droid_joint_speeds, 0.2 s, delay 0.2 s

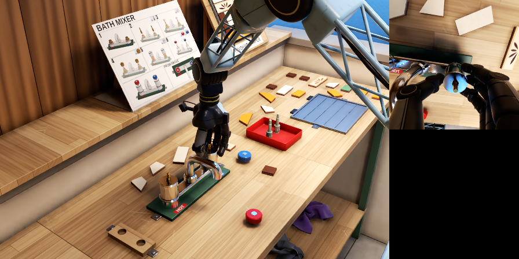R joints -3 44 -23 95 23 45 55, 757 -160 90, 1 0 -100, 7 -100 0, 47, tips 0 -34 176, 30 23 176, 0 37 179, -30 23 175. Torso joints 575. Camera 111 793 820, 52 -70 -49, -81 -59 -2

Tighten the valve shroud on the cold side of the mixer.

[-0.25, 0.12, -0.40, 0.00, 0.40, 0.14, 1.52, 0.79, 0.000, 0.000, 0.000, 0.000, 0.000, 0.000, 0.000, 0.000, 0.000, 0.000, 0.000, 0.000, 0.000]
